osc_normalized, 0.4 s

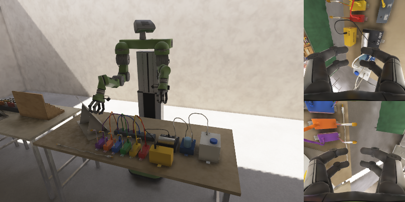R 691 -119 283, 52 -6 -86, 86 2 51, 26, tips 18 -21 131, 18 21 131, -18 21 130, -18 -21 131. L 490 317 333, 52 7 -85, -85 -2 -52, 26, tips 18 21 131, 18 -21 131, -18 -21 131, -18 21 131. Base. Camera 1595 652 827, -87 -32 -38, -34 94 -3

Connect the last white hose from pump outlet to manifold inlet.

[0.002, -0.007, -0.002, 0.000, 0.000, 0.000, 0.59, 0.000, 0.000, 0.000, 0.000, 0.000, 0.000, 0.000, 0.000, 0.000, 0.000, 0.000, 0.000, 0.002, -0.007, 0.001, 0.000, 0.000, 0.000, 0.58, 0.000, 0.000, 0.000, 0.000, 0.000, 0.000, 0.000, 0.000, 0.000, 0.000, 0.000, 0.000, 0.392, -0.647, -0.002]
